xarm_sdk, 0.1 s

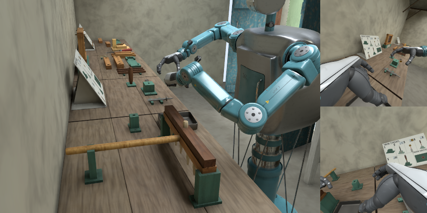R 434 -312 220, 29 78 -56, 94 -35 0, 83, tips 15 -2 124, 22 95 126, 4 96 125. L 457 -94 210, -45 -65 -62, -82 57 -1, 50, tips 15 -2 124, 15 -91 126, 7 -43 74. Base. Camera 844 1089 594, -23 -90 -37, -97 25 0
right.set_servo_cartesian([434.2, -311.9, 219.5, -179.8, -56.2, 69.4])
right.set_gripper_position(731)
right.move_thumb(14.6, -2.2, 124.5)
right.move_index(21.6, 95.4, 125.7)
right.move_middle(3.7, 95.5, 125.2)
left.set_servo_cartesian([457.2, -94.0, 209.5, -179.4, -51.8, -125.5])
left.set_gripper_position(439)
left.move_thumb(15.0, -2.4, 124.3)
left.move_index(15.3, -90.5, 125.5)
left.move_middle(6.7, -43.5, 73.9)
base.move(0.0, 0.0, 0.0)

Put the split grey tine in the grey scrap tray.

finish()
